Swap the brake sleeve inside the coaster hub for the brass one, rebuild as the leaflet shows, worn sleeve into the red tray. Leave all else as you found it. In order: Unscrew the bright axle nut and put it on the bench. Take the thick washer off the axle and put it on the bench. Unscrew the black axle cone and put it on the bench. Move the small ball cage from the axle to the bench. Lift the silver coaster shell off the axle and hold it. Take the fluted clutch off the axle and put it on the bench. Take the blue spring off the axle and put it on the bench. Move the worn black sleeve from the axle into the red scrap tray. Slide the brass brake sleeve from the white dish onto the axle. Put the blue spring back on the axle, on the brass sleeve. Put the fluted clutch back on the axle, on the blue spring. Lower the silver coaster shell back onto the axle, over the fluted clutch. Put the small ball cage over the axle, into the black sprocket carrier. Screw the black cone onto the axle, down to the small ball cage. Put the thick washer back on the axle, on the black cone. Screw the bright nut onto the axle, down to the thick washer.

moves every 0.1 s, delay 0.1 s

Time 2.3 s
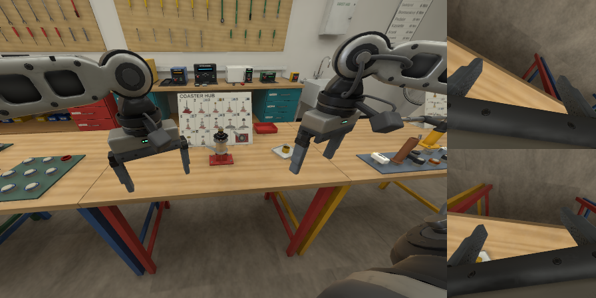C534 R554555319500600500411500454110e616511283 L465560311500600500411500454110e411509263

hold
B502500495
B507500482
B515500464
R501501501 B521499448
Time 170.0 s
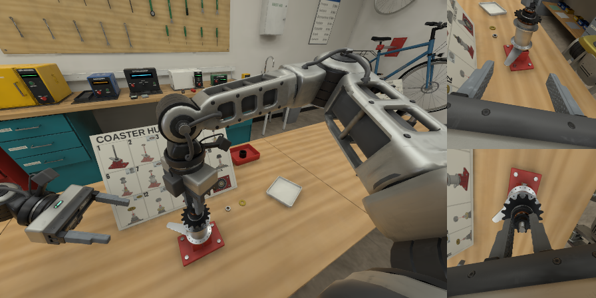C534 R485574303500600500579500438025e552510327 L440582300593537506506500400079e383554225

R501500500500443500500
R501500500500441500500e500505501
R500500500500440500500
R499500500500440500500
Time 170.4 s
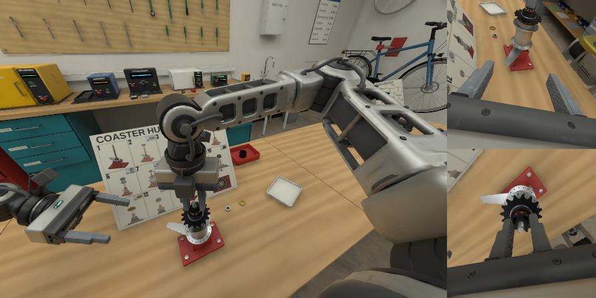C534 R485574302500600500598500519025e552514328 L440582300593537506506500400079e383554225

R500500500500440500500
R500500500500440500500
R500500500500440500500
R500500500501441500500e500504501
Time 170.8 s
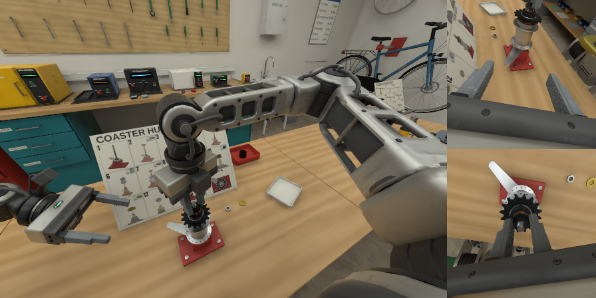C534 R485574302500600500557500582025e552517328 L440582300593537506506500400079e383554225

R500500500501441500500
R500500500500440500500
R500500500499440500500
R500500500500440500500
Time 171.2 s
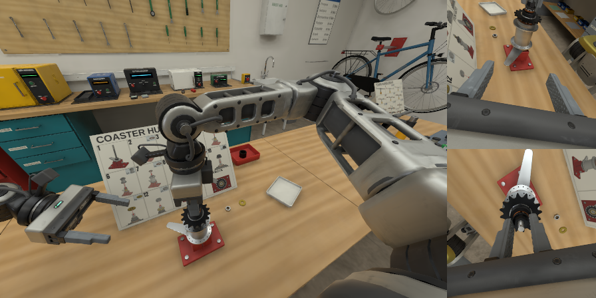C534 R485574302500600500474500597025e552519329 L440582300593537506506500400079e383554225

R500500500500440500500e498503500
R500500500500440500500
R500500500500441500500
R500501500500441500500
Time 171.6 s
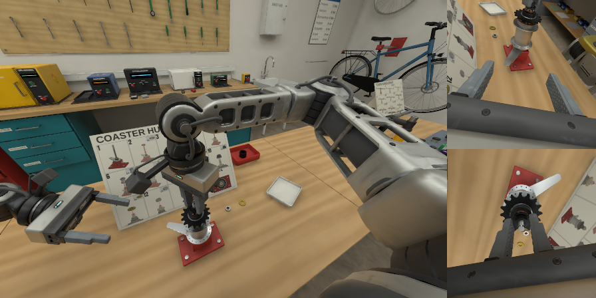C534 R485574302500600500409500542025e552522329 L440582300593537506506500400079e383554225

R500500500500440500500
R500500500500440500500e499502500
R500500500500441500500
R500500500500441500500
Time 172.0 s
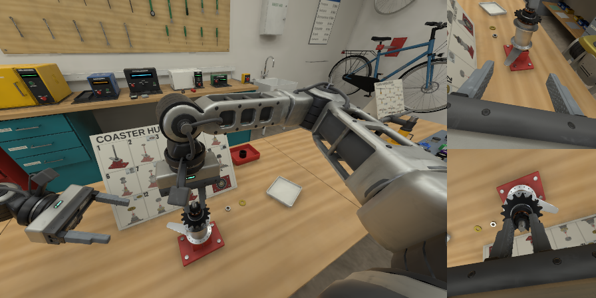C534 R485574302500600500410500457025e552524329 L440582300593537506506500400079e383554225

R500500500500440500500
R500500500501444500500
R500500500501464500500
R500500500500486500485
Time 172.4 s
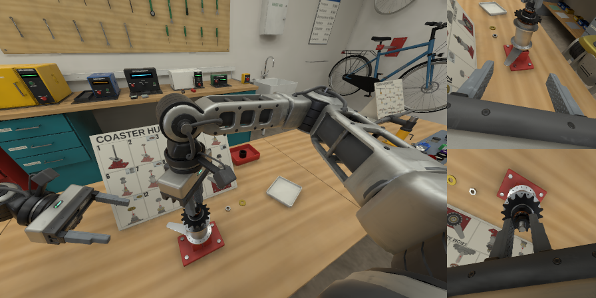C534 R485574302500600500479500402025e551527330 L440582300593537506506500400079e383554225

hold
hold
hold
R500500501500505500500
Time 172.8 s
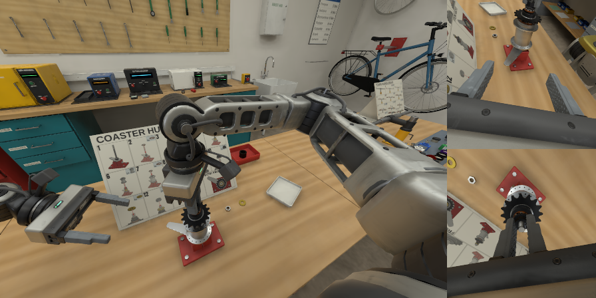C534 R485574302500600500485500401016e551527330 L440582300593537506506500400079e383554225

R500500501500524500500e502496500
R500500501500545500500
R500500501500556500500
R500500501500559500500
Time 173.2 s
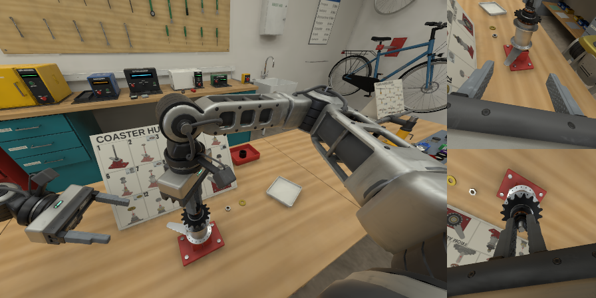C534 R485574302500600500445500417017e551525330 L440582300593537506506500400079e383554225

R500500501500559500500e500492499
R500500501500559500500
R500500501500559500500
R501500501500559500500
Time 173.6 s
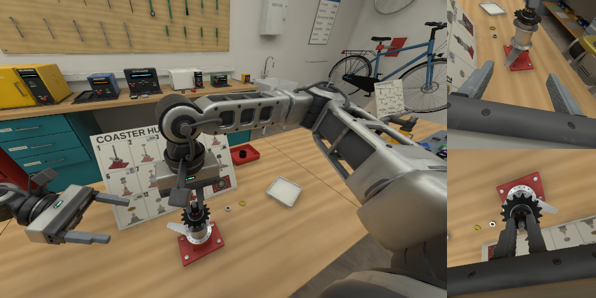C534 R485574302500600500403500476017e551524329 L440582300593537506506500400079e383554225

R501500501500559500500
R501500501500559500500e502493499
R501500501500559500500
R501500501500559500500
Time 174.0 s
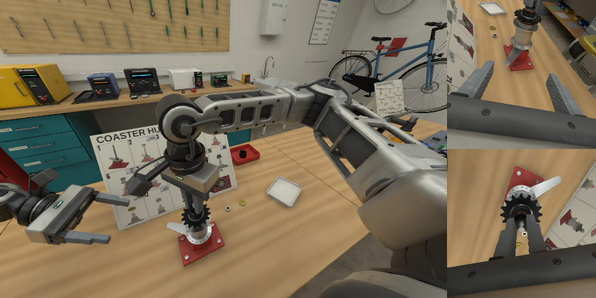C534 R485574302500600500418500557017e552522329 L440582300593537506506500400079e383554225

R501500501500559500500
R501500501500558500500e500491498
R501500501500558500500
R501500501500559500500
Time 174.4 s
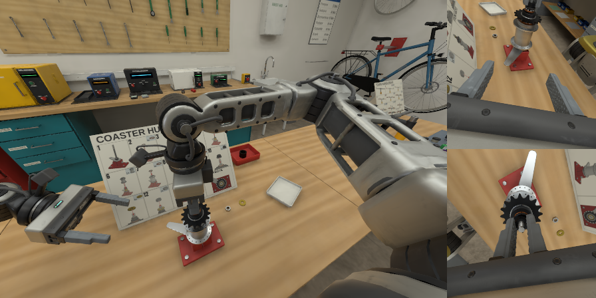C534 R485574302500600500498500600017e552518329 L440582300593537506506500400079e383554225

R501500501500559500500
R501500501500559499500
R501500501500559499500e499490498
R501500501500559500500
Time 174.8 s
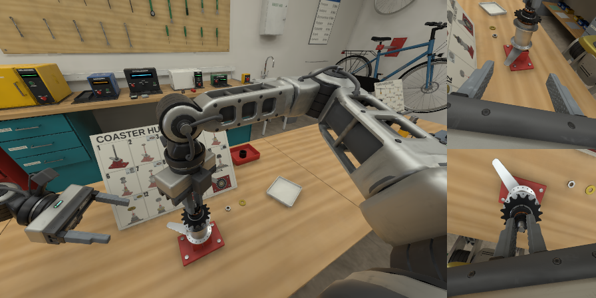C534 R485574302500600500567500575017e552517328 L440582300593537506506500400079e383554225

R501500501500559500500
R501500500500559500500
R501500500500559500500
R501500500500555500500e500490497
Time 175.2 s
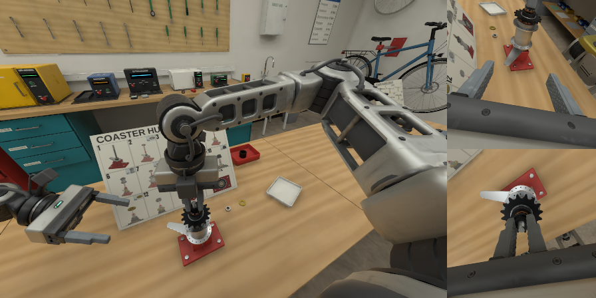C534 R485574302500600500600500499017e552513328 L440582300593537506506500400079e383554225

R500500501500534500500 L500500500
R500500501500513500500
hold
hold
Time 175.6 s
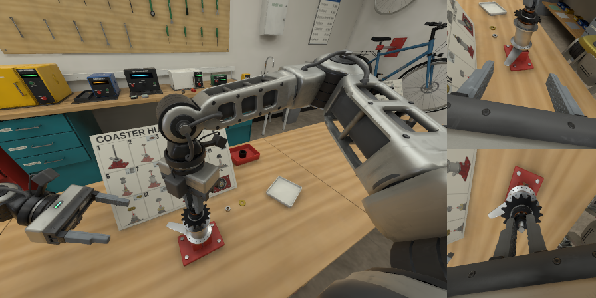C534 R485574302500600500586500449017e552511327 L440582300593537506506500400079e383554225

R500500500500500500510
R500500500500500500508
hold
R500500500
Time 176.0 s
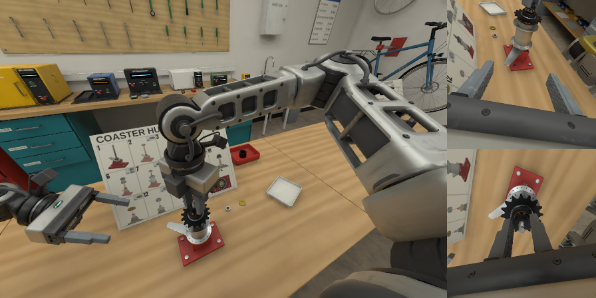C534 R485574302500600500586500449024e552511327 L440582300593537506506500400079e383554225

R500500500500496500500
R500500500500476500500
R500500500500454500500
R501500500500442500500
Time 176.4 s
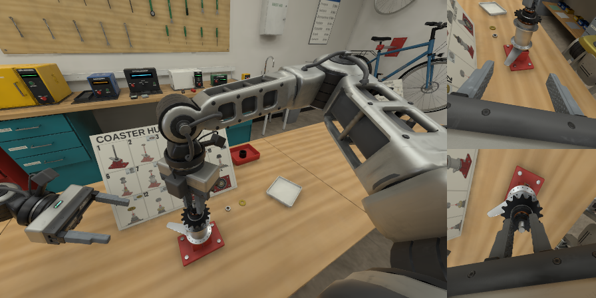C534 R485574302500600500592500461025e552511327 L440582300593537506506500400079e383554225

R500500500500440500500
R500500500500440500500e499505501
R500500500500440500500
R500500500501441500500
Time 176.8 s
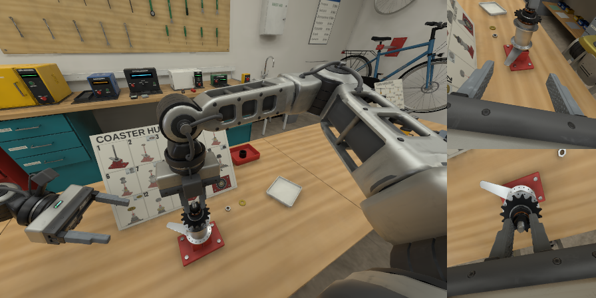C534 R485574302500600500590500544025e552515328 L440582300593537506506500400079e383554225

R500501500501441500500
R500501500500440500500
R500500500500440500500
R500500500500440500500e501504501
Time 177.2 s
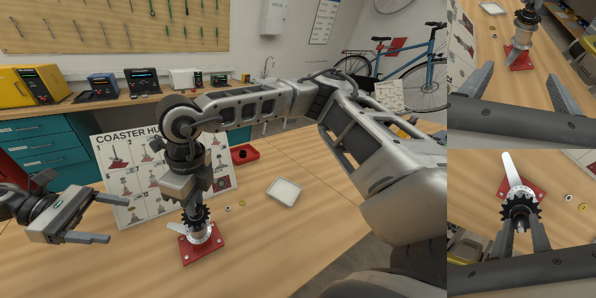C534 R485574302500600500524500597025e552518329 L440582300593537506506500400079e383554225

R500500500500440500500
R500500500500441500500
R500500500500441500500
R500500500500440500500
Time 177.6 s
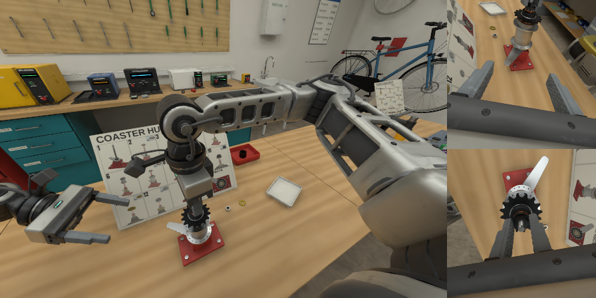C534 R485574302500600500441500581025e552521329 L440582300593537506506500400079e383554225

R500500500500440500500e498503500
R500500500500440500500
R500500500500440500500
R500500500500441500500
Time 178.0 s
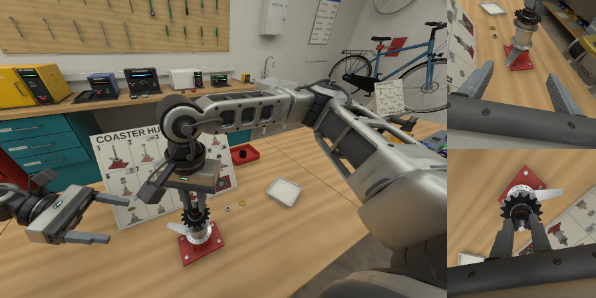C534 R485574302500600500400500506025e552523329 L440582300593537506506500400079e383554225

R500500500501441500500
R500500500501440500500e499501500
R500500500500440500500
R500500500500440500500
